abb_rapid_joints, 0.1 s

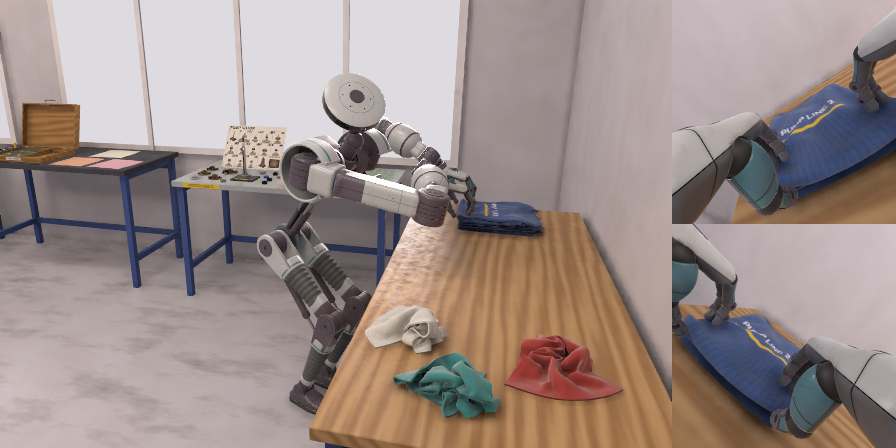R joints 113 -10 -92 114 28 -95 87, 462 403 879, 22 13 -97, 82 51 26, 41, tips 21 27 153, 29 88 154, 6 88 154. L joints 102 132 -90 141 34 -30 68, 390 597 883, 24 9 -97, -90 -35 -25, 41, tips 21 -27 153, 30 -88 155, 6 -89 154. Torso joints 321. Base. Camera 1344 -1816 1587, -54 78 -31, 82 57 0
T_ROB_R: MoveAbsJ [112.9,-10.4,-91.9,113.8,27.7,-94.5,87.4], vmax, fine, tool0;
T_ROB_R: g_MoveTo 40.7;
T_ROB_R: Set_thumb [20.9,27.2,153.3];
T_ROB_R: Set_index [29.5,88.1,154.1];
T_ROB_R: Set_middle [5.9,88.5,154.3];
T_ROB_L: MoveAbsJ [101.6,132.4,-90.4,141.2,34.1,-30.4,68.2], vmax, fine, tool0;
T_ROB_L: g_MoveTo 41.1;
T_ROB_L: Set_thumb [21.5,-27.2,152.9];
T_ROB_L: Set_index [30.0,-88.5,154.7];
T_ROB_L: Set_middle [5.9,-88.9,154.2];
Set_torso [321.3];
Set_base [0.0,0.0,0.0];

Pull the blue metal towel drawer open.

T_ROB_R: MoveAbsJ [113.2,-10.5,-91.3,113.9,28.1,-94.9,87.1], vmax, fine, tool0;
T_ROB_R: g_MoveTo 40.6;
T_ROB_R: Set_thumb [21.0,27.3,153.3];
T_ROB_R: Set_index [29.5,88.7,154.1];
T_ROB_R: Set_middle [5.9,88.4,154.2];
T_ROB_L: MoveAbsJ [100.9,132.9,-89.2,141.5,35.1,-30.3,68.0], vmax, fine, tool0;
T_ROB_L: g_MoveTo 41.3;
T_ROB_L: Set_thumb [21.4,-27.3,152.8];
T_ROB_L: Set_index [30.0,-88.5,154.4];
T_ROB_L: Set_middle [6.0,-88.8,154.3];
Set_base [0.0,-0.1,0.0];
